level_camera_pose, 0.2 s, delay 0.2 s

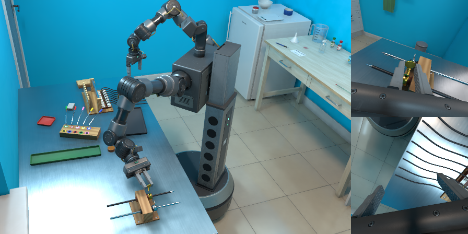R -205 1070 2061, 0 100 0, -47 0 -88, 110. L -63 1113 1119, 54 26 -80, -83 2 -55, 21. Base. Camera 2009, 3 56 83, 100 -5 0
R449767765500600500453500412110 L484778530554526420417502445021 B500500500

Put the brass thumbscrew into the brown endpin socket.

L485781529555519419417502444000
